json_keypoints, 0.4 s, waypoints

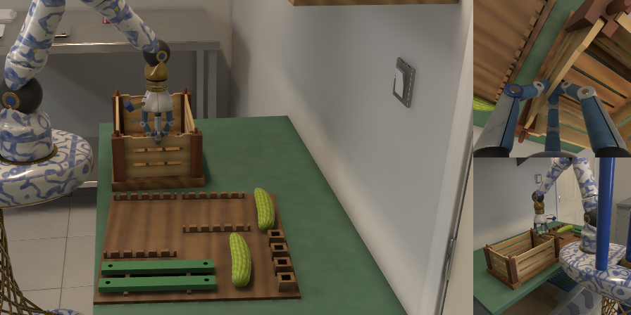R 414 43 150, -2 -1 -100, 0 100 -1, 2, tips 0 -13 145, 5 6 142, -5 6 142. Base. Camera 345 -1760 956, 15 89 -43, 99 -15 2
{"arm": {"points": [415.4, 44.6, 269.9, 413.5, 31.9, 150.1, 413.5, 54.4, 149.8], "thumb": [0.0, -12.6, 145.0], "index": [5.1, 5.5, 142.5], "middle": [-5.1, 5.6, 142.2]}, "base": [0.0, 0.0, 0.000]}

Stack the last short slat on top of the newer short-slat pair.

{"arm": {"points": [415.1, 44.7, 270.1, 413.4, 33.3, 150.2, 413.4, 53.3, 150.0], "thumb": [0.0, -10.2, 143.5], "index": [2.6, 3.6, 140.5], "middle": [-2.6, 3.6, 140.3]}, "base": [0.0, 0.1, 0.000]}
